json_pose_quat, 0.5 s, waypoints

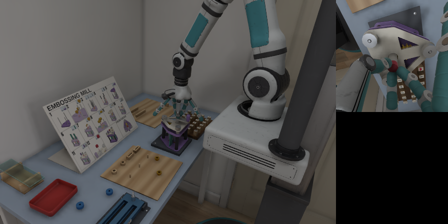R 405 -52 171, 0 0 -100, 42 -91 0, 12, tips 0 -14 147, 104 -34 137, 9 13 148, -8 11 146, -104 -34 136. Base. Camera -65 792 686, 47 -75 -46, -83 -55 5
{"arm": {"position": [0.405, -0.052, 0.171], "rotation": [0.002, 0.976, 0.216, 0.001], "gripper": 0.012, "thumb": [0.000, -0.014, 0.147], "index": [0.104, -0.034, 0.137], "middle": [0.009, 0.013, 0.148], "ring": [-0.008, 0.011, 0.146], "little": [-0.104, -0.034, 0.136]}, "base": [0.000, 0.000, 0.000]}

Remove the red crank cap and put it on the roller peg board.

{"arm": {"position": [0.405, -0.052, 0.181], "gripper": 0.000, "thumb": [0.000, 0.000, 0.139], "index": [0.097, -0.031, 0.141], "middle": [0.000, 0.000, 0.139], "ring": [-0.001, 0.001, 0.139], "little": [-0.092, -0.030, 0.144]}}
